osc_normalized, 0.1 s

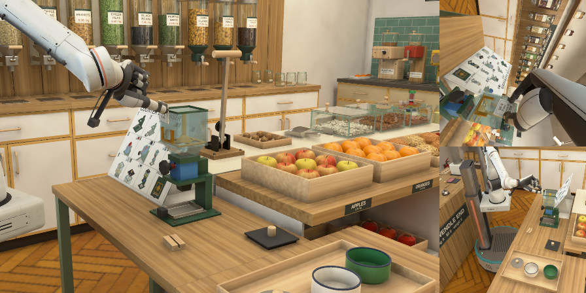R 476 -210 333, 87 -24 -43, 32 94 12, 16, tips 21 38 177, 23 86 179, 10 64 89, -15 61 79, -31 60 72. Base. Camera -452 -1097 515, 79 57 -23, 59 -81 1

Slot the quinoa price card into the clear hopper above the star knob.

[0.009, -0.008, -0.015, 0.000, 0.000, 0.000, 0.98, 0.000, 0.000, 0.000, 0.000, 0.000, 0.000, 0.000, 0.000, 0.000, 0.000, 0.000, 0.000, 0.000, 0.000, 0.000, 0.000, 0.000, 0.000]
